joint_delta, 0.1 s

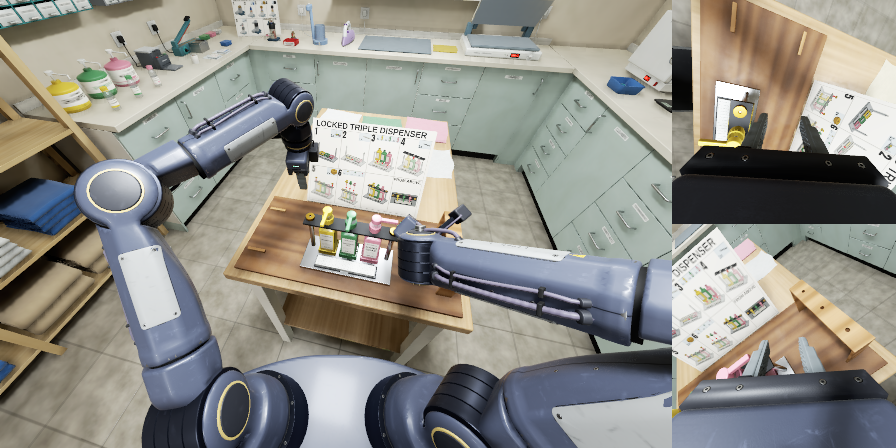R joints -40 2 -9 135 -83 56 132, 408 -202 214, 70 -34 -63, -62 -73 -29, 42. L joints 6 46 55 67 -59 89 -49, 574 94 247, 20 0 -98, 98 -4 20, 46. Torso joints 522. Base. Camera 50 1 672, 64 1 -77, 1 -100 0

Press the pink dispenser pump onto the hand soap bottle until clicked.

R534456470466602469392500 L448521503504511528535500 T502 B500500500
